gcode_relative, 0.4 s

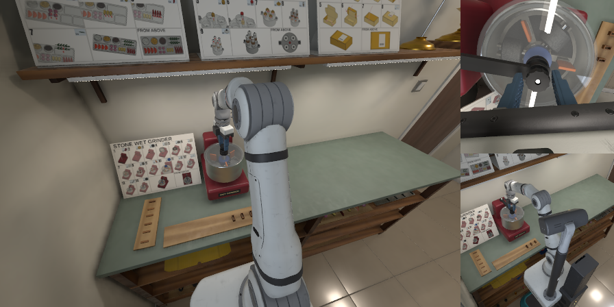R 617 -12 277, 0 0 -100, -97 -26 0, 41. Base. Camera 6 127 731, 75 -21 -63, -27 -96 0

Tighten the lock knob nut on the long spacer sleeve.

G91 G1 X0.1 Y0.5 Z-0.2 A0.0 B-0.1 C50.5 S40.8
